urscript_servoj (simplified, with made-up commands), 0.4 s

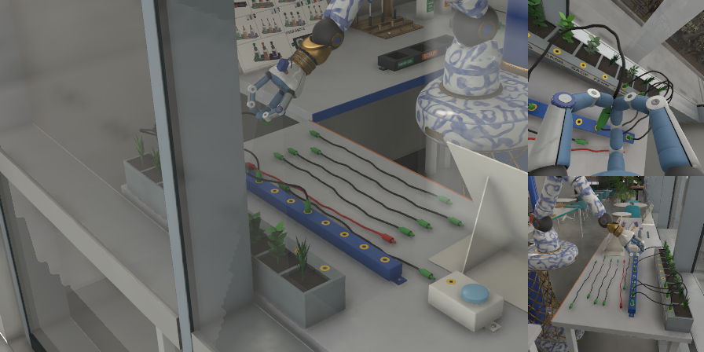R joints 16 27 5 116 -12 -17 91, 661 -107 234, 80 -8 -59, -5 -100 8, 1, tips 0 -13 133, 2 2 133, -9 6 132. Torso joints 576. Base. Camera 1644 1355 1013, -50 -73 -47, -81 59 -5
servoj([0.2791, 0.4734, 0.0799, 2.0253, -0.2165, -0.2946, 1.5887])
rq_move(252)
set_thumb([0.000, -0.013, 0.133])
set_index([0.002, 0.002, 0.133])
set_middle([-0.009, 0.006, 0.132])
set_torso([0.576])
set_base([0.000, 0.000, 0.0000])

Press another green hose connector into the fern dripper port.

servoj([0.1343, 0.8474, -0.0350, 1.7606, -0.0066, -0.8798, 1.4974])
rq_move(254)
set_thumb([0.000, -0.002, 0.126])
set_index([-0.012, -0.007, 0.121])
set_middle([0.002, -0.001, 0.123])
set_base([0.000, 0.000, 0.0002])
